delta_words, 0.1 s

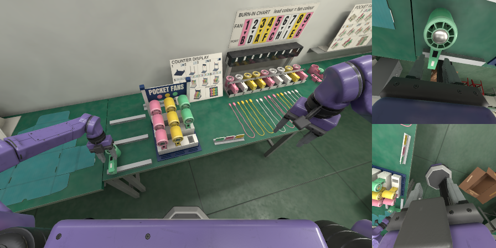R 330 388 235, 0 100 0, 71 0 -71, 64. L -386 677 276, 9 94 -33, 97 0 26, 46. Base. Head 0 54. Camera 761, 0 81 58, 100 0 0

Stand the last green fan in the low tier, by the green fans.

R right 0 L down 28 tipaway 0 B500500500
